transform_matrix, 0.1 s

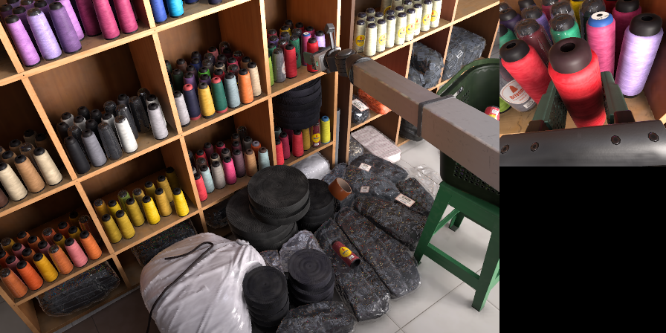R 646 -1137 662, 69 -69 -23, -70 -71 3, 42. Camera 471 278 1426, 23 -71 -66, -97 -22 -10
matrix: 0.184 -0.700 0.690 0.646 -0.139 -0.713 -0.687 -1.137 0.973 0.031 -0.229 0.662; gripper: 0.042

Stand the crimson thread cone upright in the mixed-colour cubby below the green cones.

matrix: 0.184 -0.700 0.690 0.649 -0.139 -0.713 -0.687 -1.141 0.973 0.031 -0.229 0.661; gripper: 0.032
